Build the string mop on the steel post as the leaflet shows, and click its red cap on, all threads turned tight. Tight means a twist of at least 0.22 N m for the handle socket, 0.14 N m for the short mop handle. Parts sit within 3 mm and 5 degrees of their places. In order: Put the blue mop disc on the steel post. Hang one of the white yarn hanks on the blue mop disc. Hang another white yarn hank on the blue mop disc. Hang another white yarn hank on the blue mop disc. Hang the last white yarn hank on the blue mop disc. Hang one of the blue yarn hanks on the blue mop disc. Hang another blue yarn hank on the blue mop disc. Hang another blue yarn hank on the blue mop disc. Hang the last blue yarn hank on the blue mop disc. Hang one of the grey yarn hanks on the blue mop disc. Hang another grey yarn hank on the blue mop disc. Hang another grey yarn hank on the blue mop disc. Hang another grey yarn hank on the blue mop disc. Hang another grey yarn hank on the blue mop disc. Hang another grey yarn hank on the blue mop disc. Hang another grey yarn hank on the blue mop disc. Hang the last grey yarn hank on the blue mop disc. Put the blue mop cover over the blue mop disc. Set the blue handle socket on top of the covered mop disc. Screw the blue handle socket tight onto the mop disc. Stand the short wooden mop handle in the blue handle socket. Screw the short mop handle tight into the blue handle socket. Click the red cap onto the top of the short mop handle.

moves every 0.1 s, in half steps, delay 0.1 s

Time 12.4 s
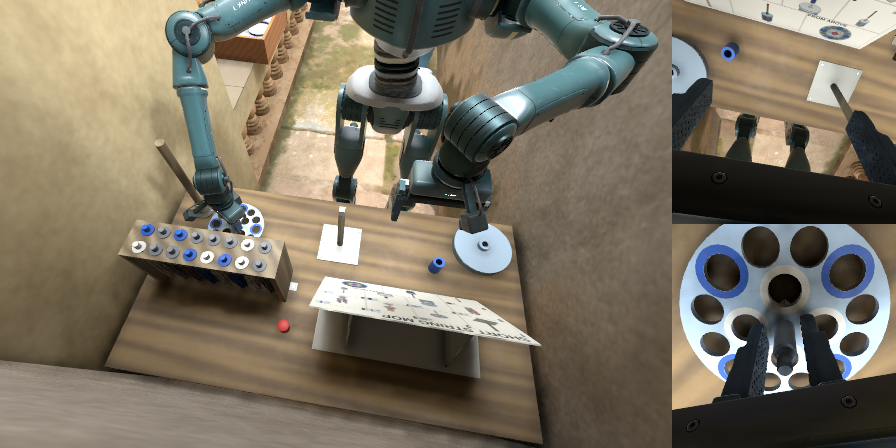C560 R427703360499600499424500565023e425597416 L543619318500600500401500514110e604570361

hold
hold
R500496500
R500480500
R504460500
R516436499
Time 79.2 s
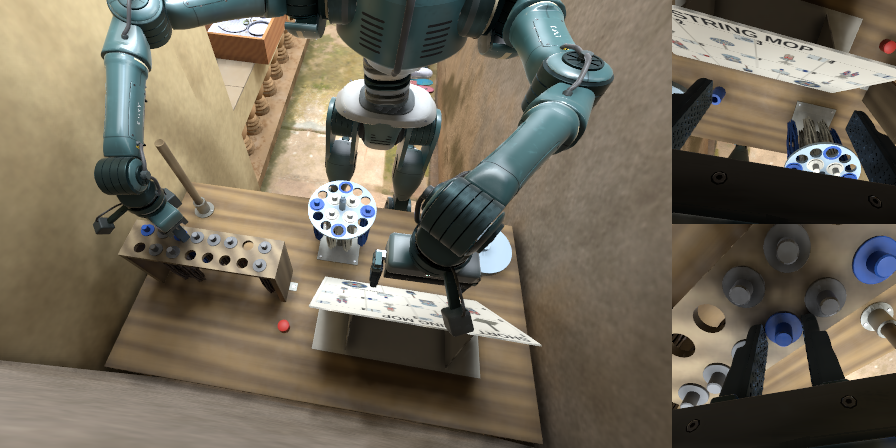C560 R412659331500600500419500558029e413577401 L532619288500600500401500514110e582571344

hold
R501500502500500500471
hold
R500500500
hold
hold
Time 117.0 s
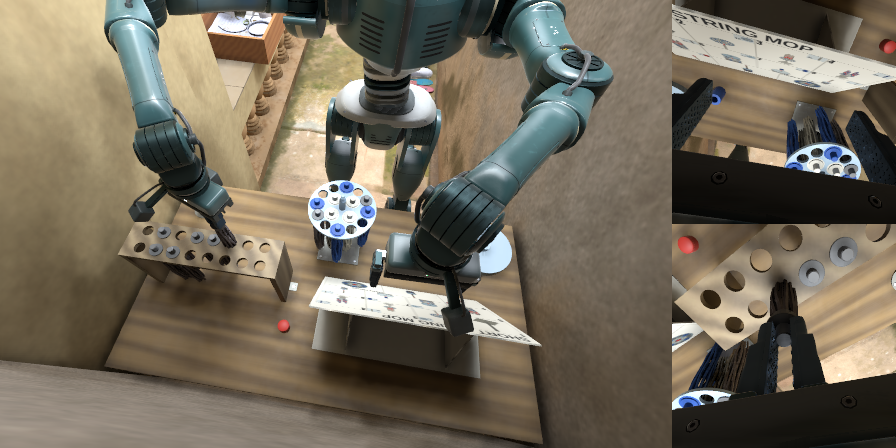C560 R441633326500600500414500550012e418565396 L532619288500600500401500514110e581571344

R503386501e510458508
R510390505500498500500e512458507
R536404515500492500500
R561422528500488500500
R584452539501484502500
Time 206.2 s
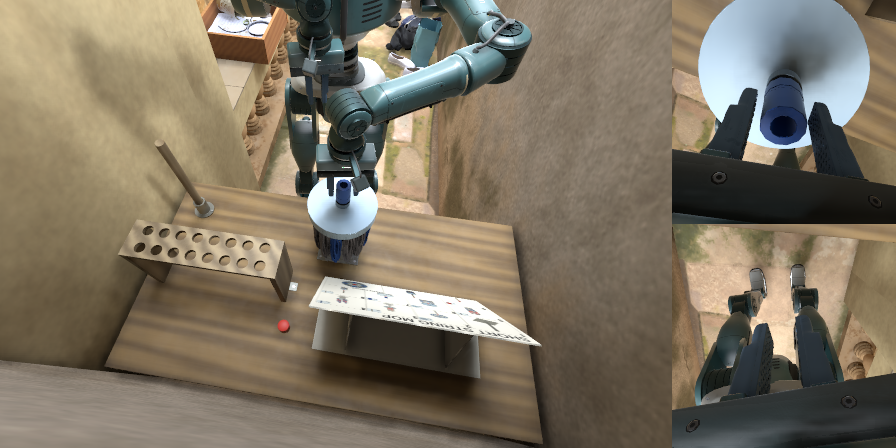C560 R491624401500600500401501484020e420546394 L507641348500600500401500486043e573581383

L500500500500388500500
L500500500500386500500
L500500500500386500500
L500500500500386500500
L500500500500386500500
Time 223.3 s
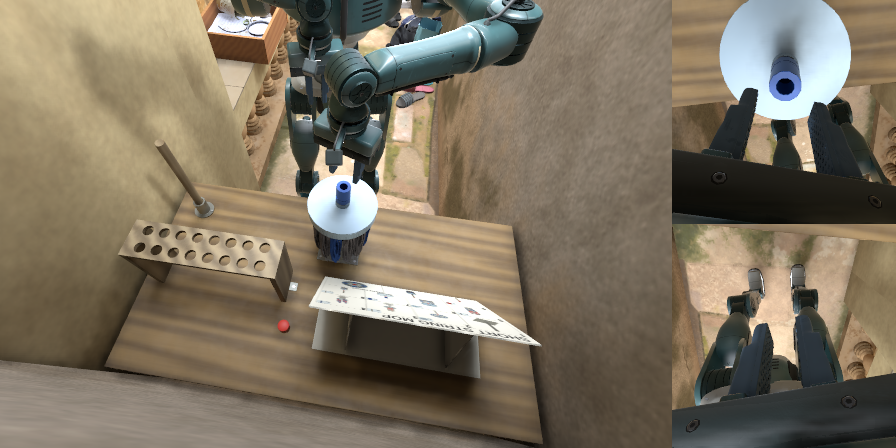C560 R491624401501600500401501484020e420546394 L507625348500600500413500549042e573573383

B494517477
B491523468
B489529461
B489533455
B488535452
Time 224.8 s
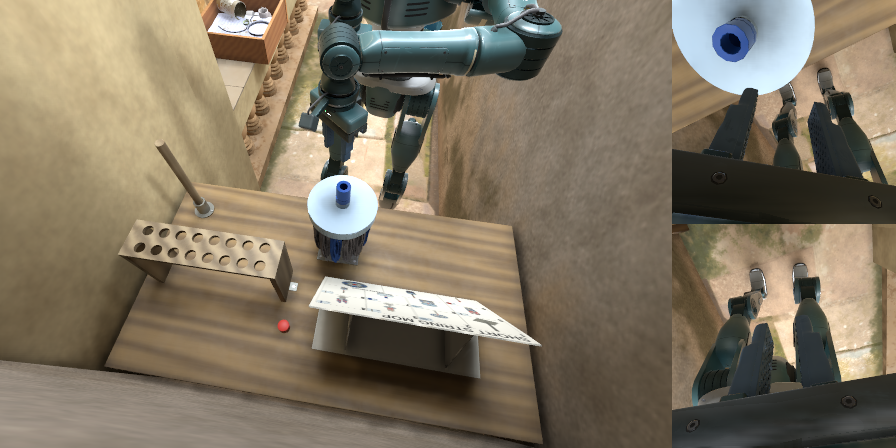C560 R506624418500600500402500519020e437546437 L503625364500600500435500576042e577573374

hold
hold
hold
hold
hold
R481498493500502500522
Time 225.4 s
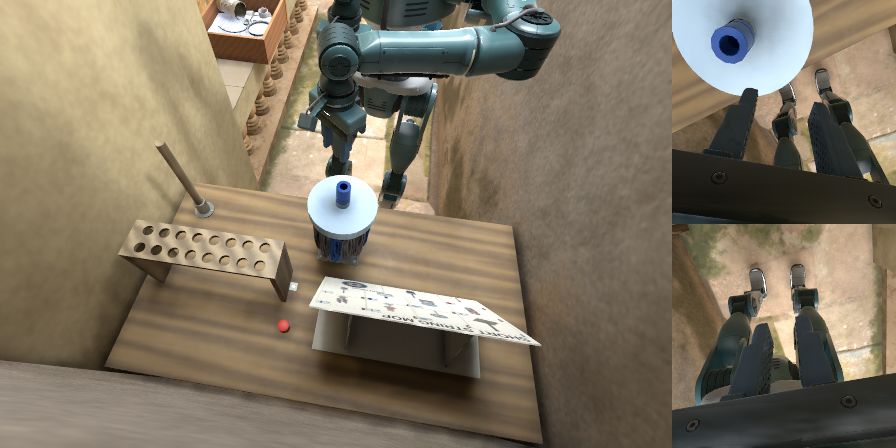C560 R506624418501600500402501519020e436546436 L502625363500600500435500576042e576573374

R461498484500504500500
R436500474500508500500
R417500467500510500500
R405500463500512500500
R401500461500512500500e452518559
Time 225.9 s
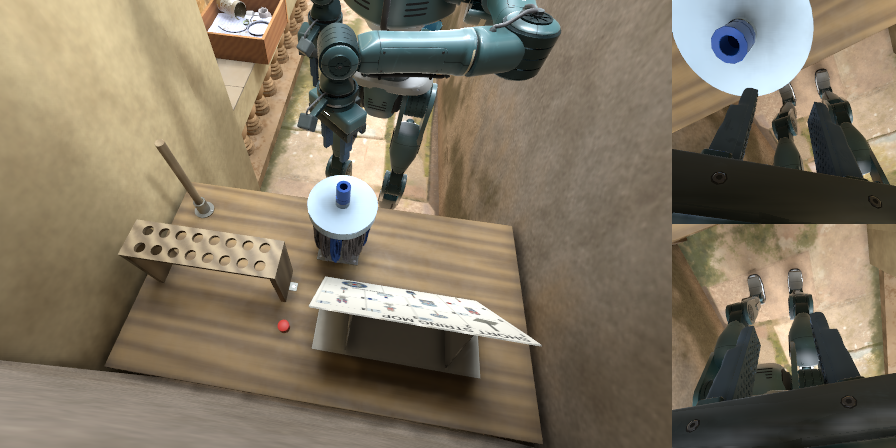C560 R494623413501600500403501524042e427550444 L502625363500600500435500576042e576573374

R400500459501512502500
R400500459499512503500
R400500459498512501500
R400500459500512500500
R400500459500512500500
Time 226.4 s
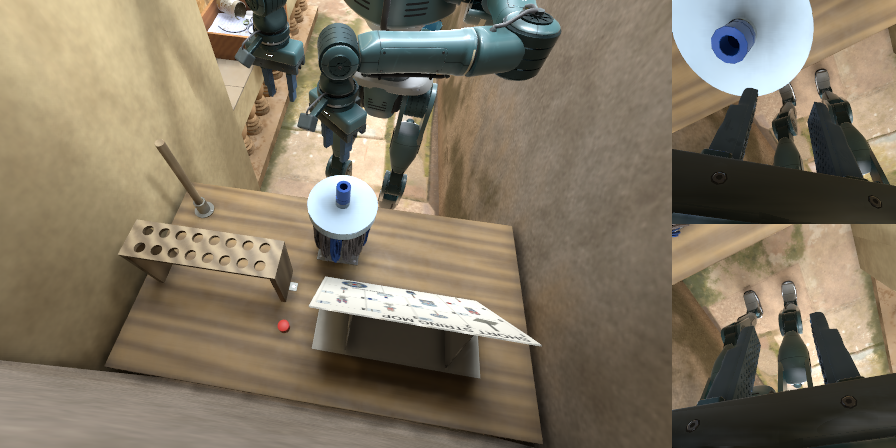C560 R468623403501600500406501534042e417556458 L502625363500600500435500576042e576573374

R403502460501512502500
R400500459499512503500e493508512
R400500459498510501500e497504507
R400498459498512501500
R400500459498512501500
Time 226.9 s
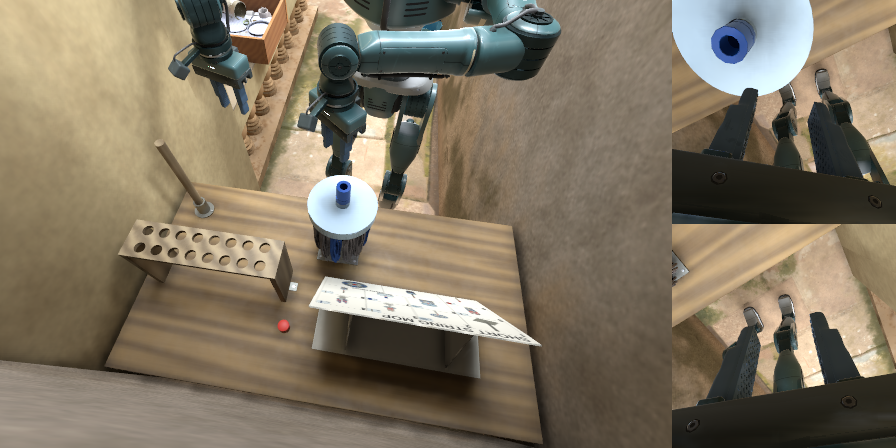C560 R441623393501600500410500544042e414560462 L502625363500600500435500576042e576573374

R402500458498512501500
R402500458500512500500
R402500458501512502500
R405502459499512503500
R417516463498510501500
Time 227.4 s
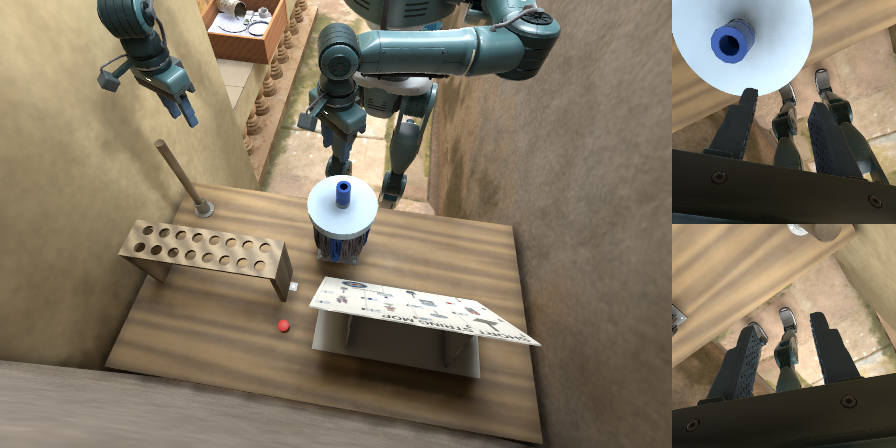C560 R415623383501600501416500554042e415563458 L502625363500600500435500576042e576573374

R433530469498508501500
R459540481
R485538491
R498524497
hold
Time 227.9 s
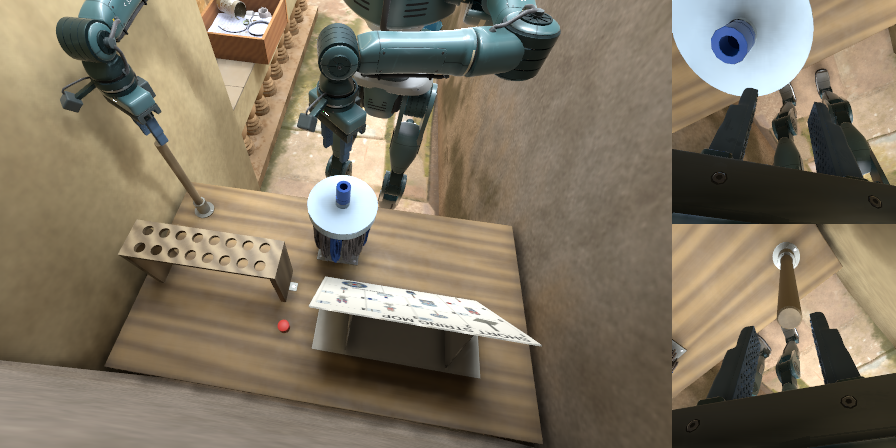C560 R400630377500600500419500558042e417568450 L502625363500600500435500576042e576573374

hold
hold
hold
hold
R502502499
hold
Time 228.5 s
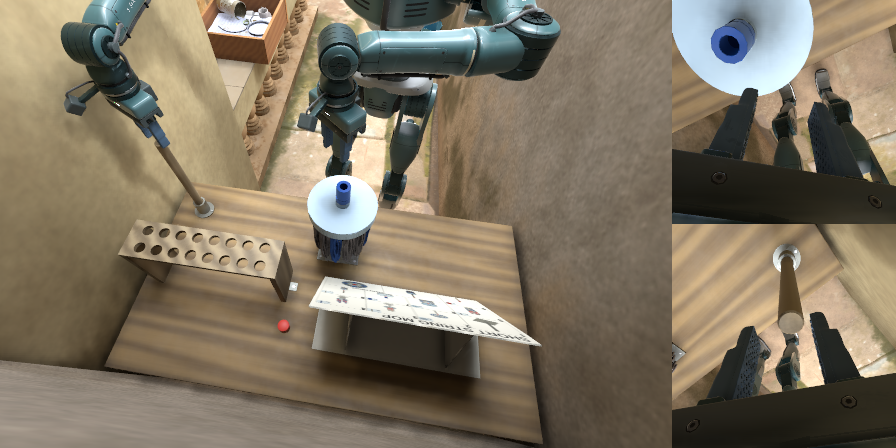C560 R400631377500600500419500558042e417569450 L502625363500600500435500576042e576573374

hold
R500500500
hold
R498502501
R495516503e500498504
R490530506498500501500
R492544505
R496552505
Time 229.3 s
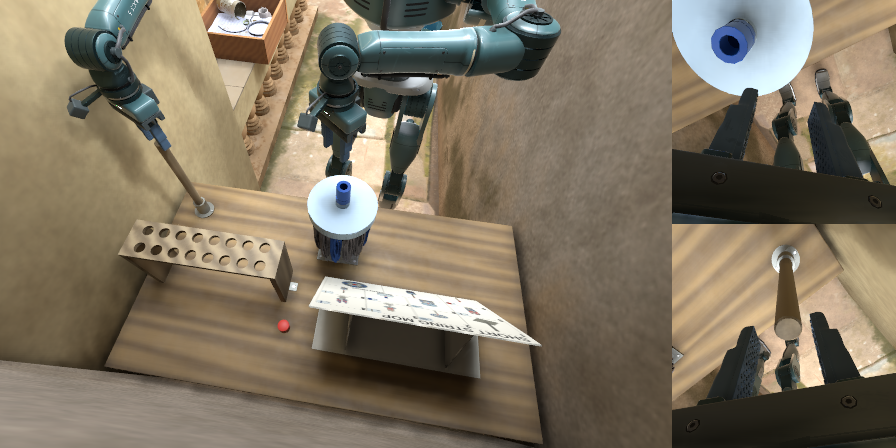C560 R399634377500600500419500558042e417569450 L502625363500600500435500576042e576573374

R498556501
R500554500
R500548500
R500540500
R499524498
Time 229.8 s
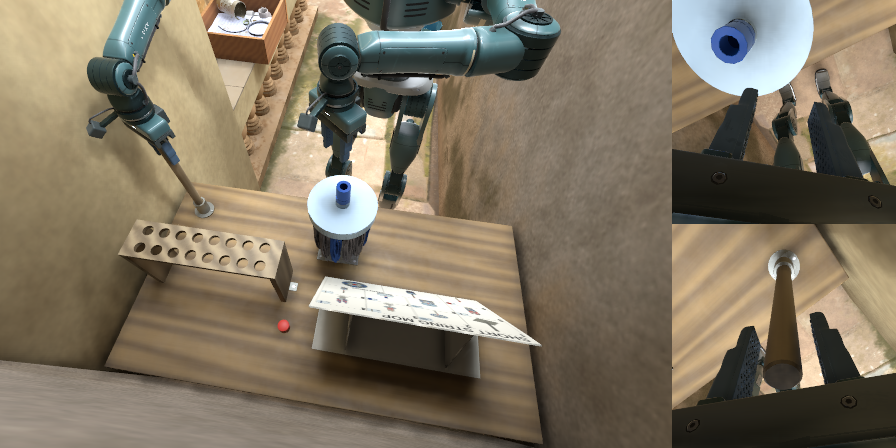C560 R398648378500600499419500558042e417575449 L502625363500600500435500576042e576573374

hold
R502500499
R500498500500502500460
R500500500500502500460
R500500500500500500460
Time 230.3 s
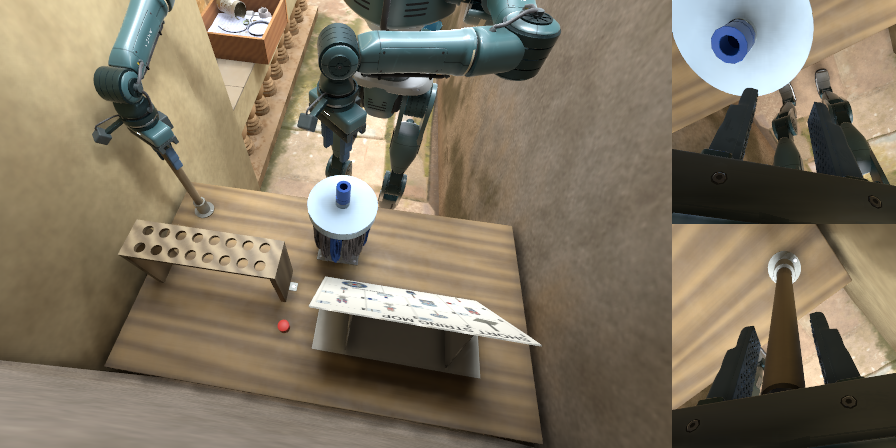C560 R398651378500600499419500558042e417577448 L502625363500600500435500576042e576573374

R500500500500498500467
hold
hold
R500496500
R500480500
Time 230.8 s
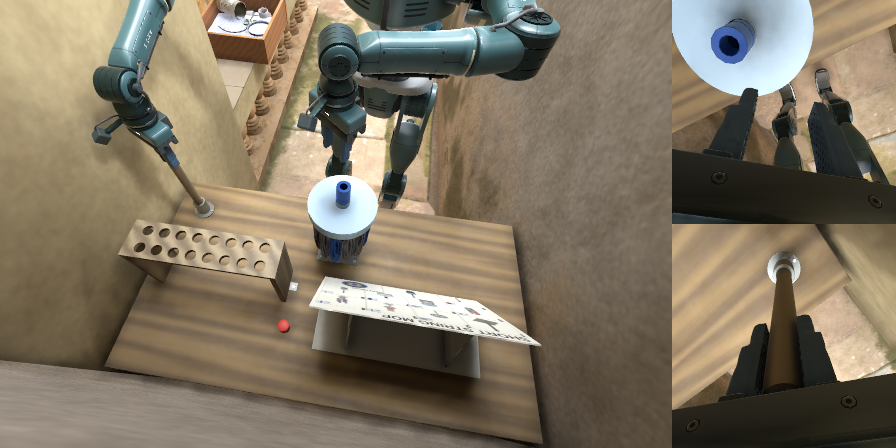C560 R398651378500600499419500558023e417577448 L502625363500600500435500576042e576573374

R502458499
R503428501
R504408502
R509398513
R518398524e494446535
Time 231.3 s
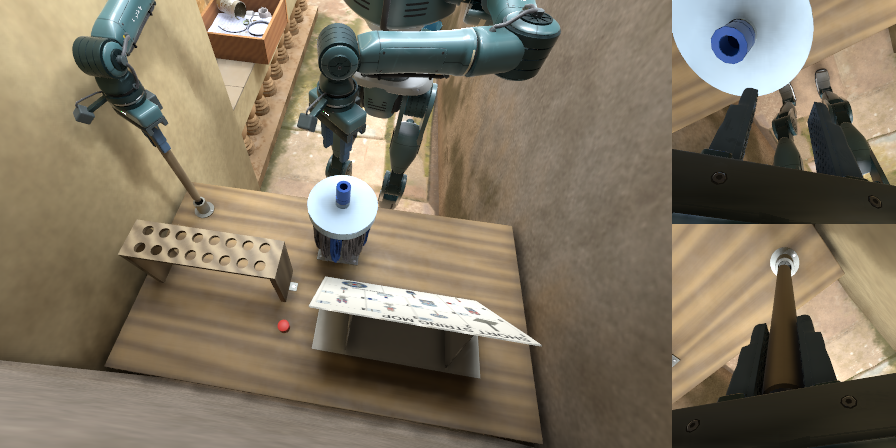C560 R399635378500600499419500558022e416571451 L502625363500600500435500576042e576573374

R529404538e490448547
R539410549
R543414556
R543414556502500499500
R542416554
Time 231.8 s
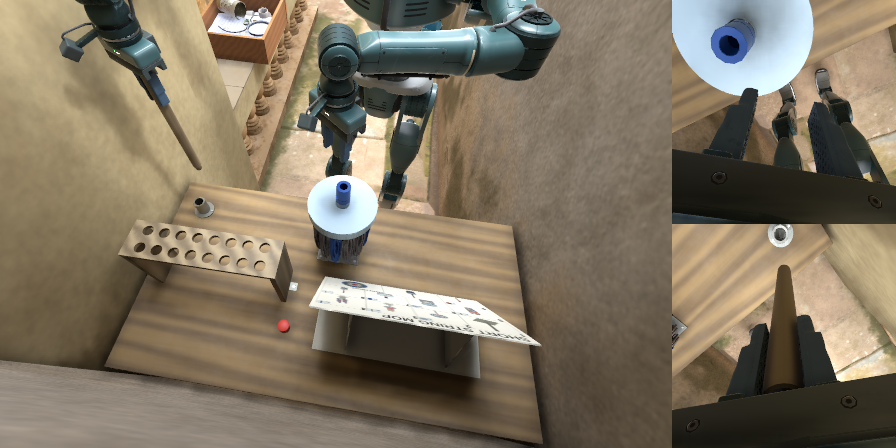C560 R408611390499600499419500558022e413560464 L502625363500600500435500576042e576573374

R542416554
R541418552
R539424549502500499500
R529442538
R521460525e504484514
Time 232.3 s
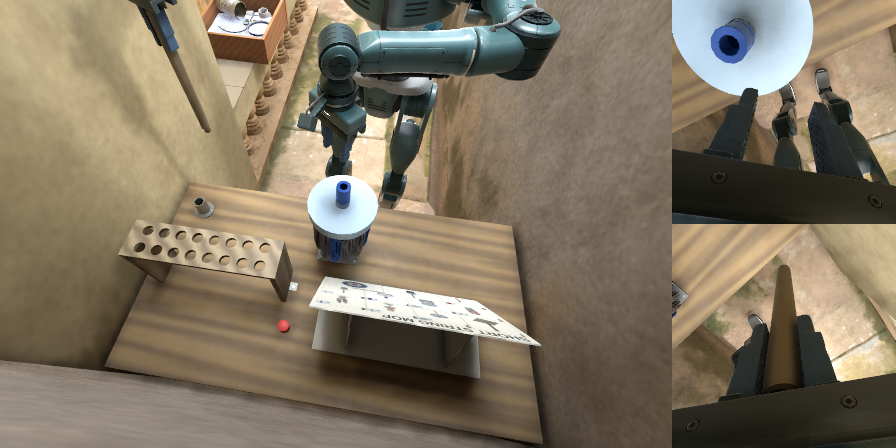C560 R418590403499600499419500558022e412555475 L502625363500600500435500576042e576573374

R510480512
hold
hold
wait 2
B501500501
B504499508
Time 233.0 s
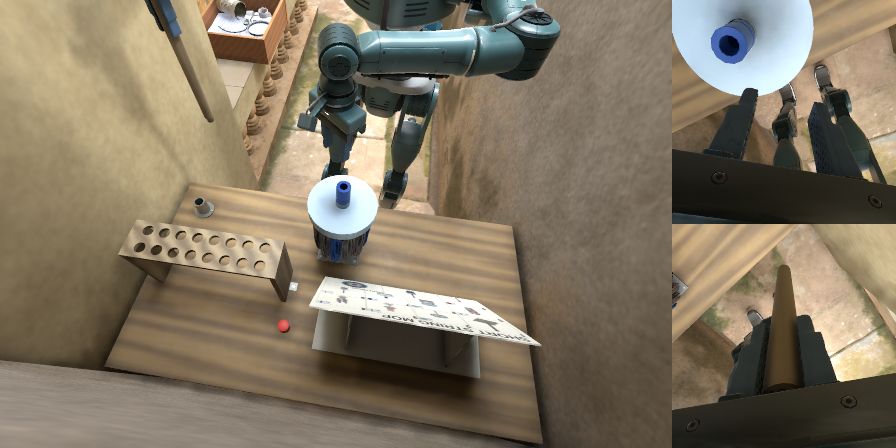C560 R420587405500600500419500558022e413553477 L502625363500600500435500576042e576573374

B510497520
B518496535
B526495549
B532494561
B536493570
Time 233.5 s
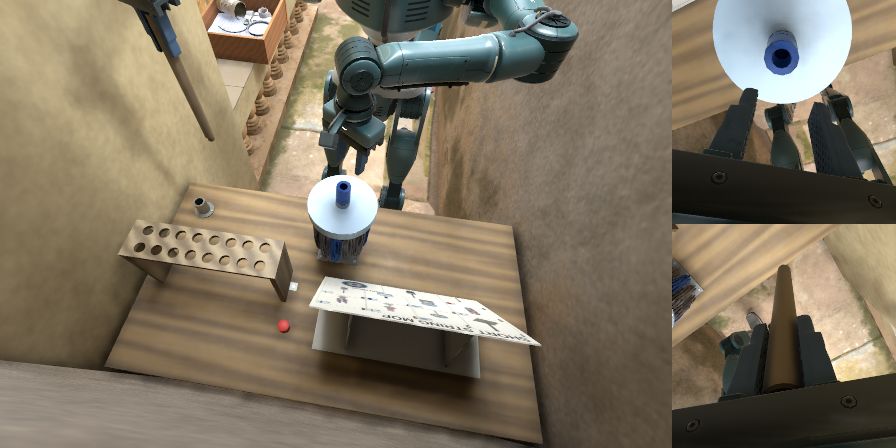C560 R425587385500600500413500549022e410553459 L511625352500600500427500568042e582573371

B538492575
B539493576
B538493575
B536493570
B532494563
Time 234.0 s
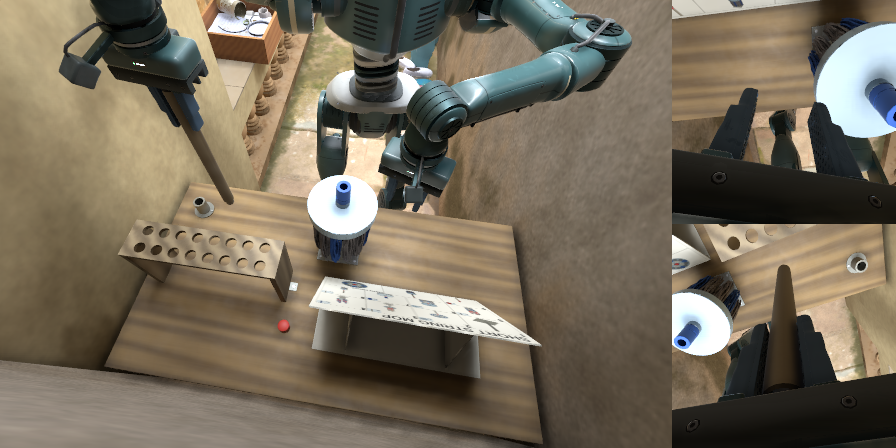C560 R446587338500600500403500524022e411553407 L538625330500600500411500546042e601573368

B527495553
B521496540
B513497526
hold
hold
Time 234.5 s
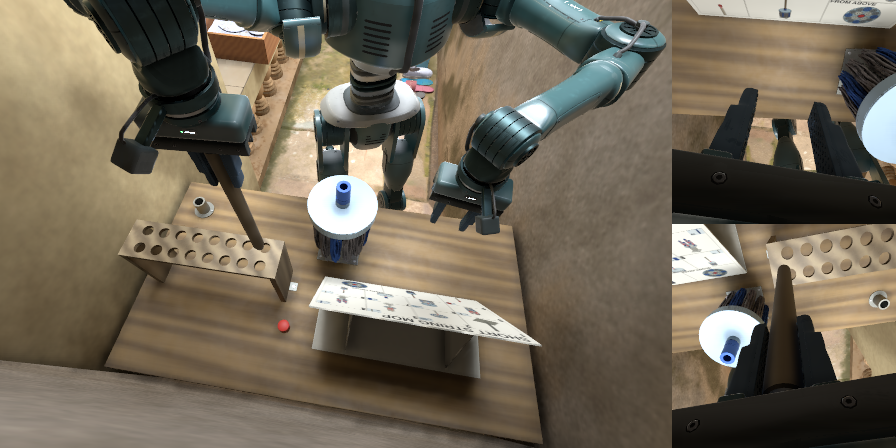C560 R463587315500600500400500509022e420553374 L555625321500600500405500532042e613573368

hold
hold
hold
R503482501
R508464509500496500500
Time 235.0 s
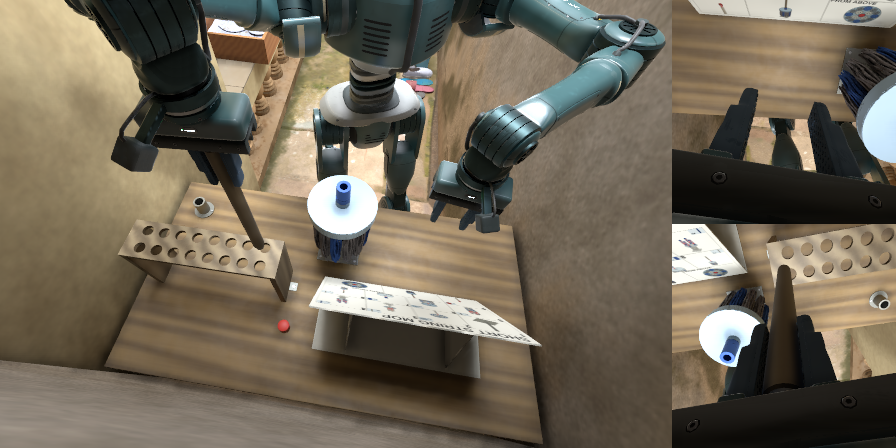C560 R463587315500600500400500509022e420553374 L555625321500600500405500532042e613573368

R527456523500490500500
R548462538500484500500
R566474551500478500500
R574484560500474500500e514478500
R579488564500472500500e519474497
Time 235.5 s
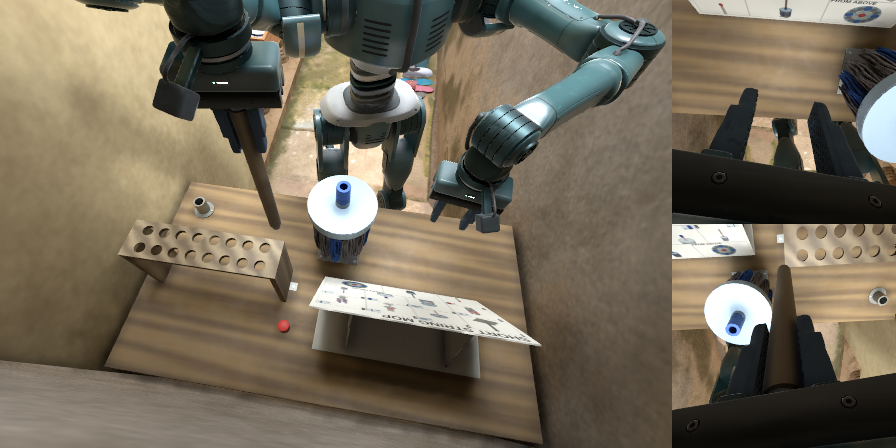C560 R472578323500600500400500498022e422549373 L555625321500600500405500532042e613573368

R579490564502472499500e522474493
R579490564502472499500e527474490
R579490564502472499500e531472489
R575490561500474500500e536472489
R568490554500476500500e536472489
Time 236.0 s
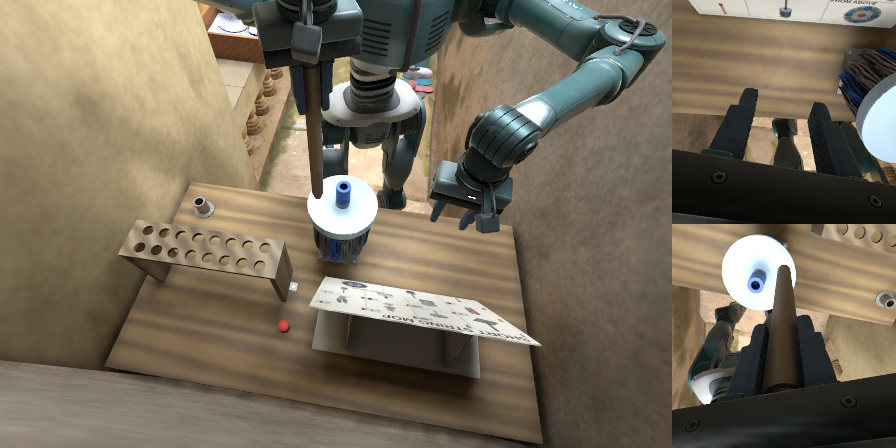C560 R493575339500600500404500473022e429542371 L555625321500600500405500532042e613573368

R553492542502482499500e531478492
R536494527502488499500
R518498513
R505500504500498500500
hold
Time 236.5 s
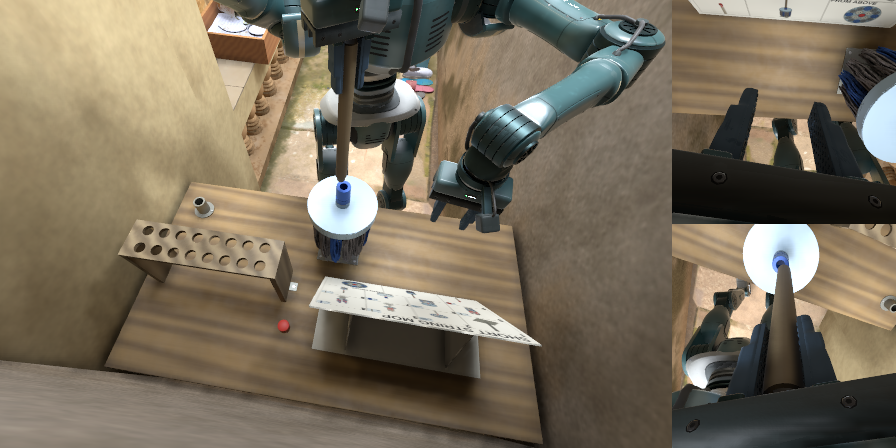C560 R505574348500600500409500460022e436537369 L555625321500600500405500532042e613573368

hold
hold
hold
R500498500
hold
R499498503
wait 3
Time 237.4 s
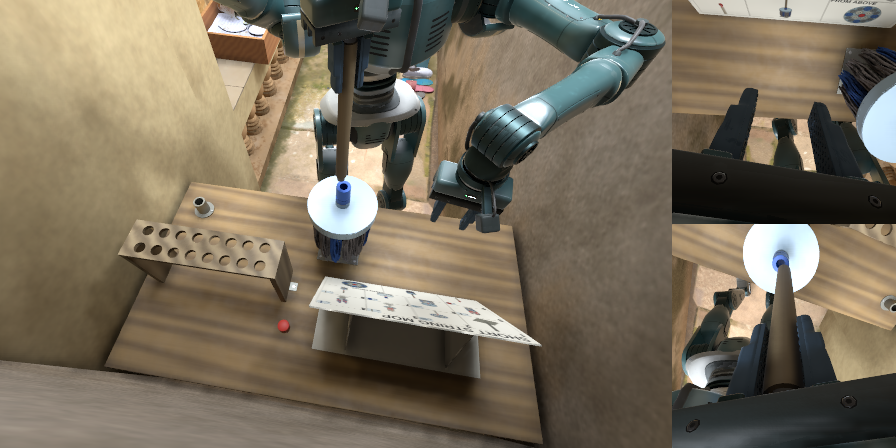C560 R505574349500600500409500459022e435537370 L555625321500600500405500532042e613573368

R503508498
R506514498
R507518500497500499500
R507516500
hold
